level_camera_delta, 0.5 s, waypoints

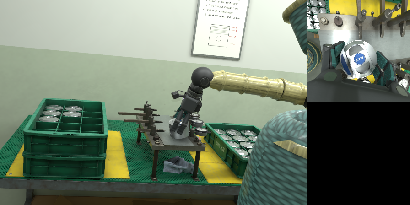R 146 406 1328, -29 94 20, 14 -16 98, 83. Camera 1368, 3 23 97, 99 -11 0

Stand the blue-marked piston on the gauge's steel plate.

R498477509492500514490
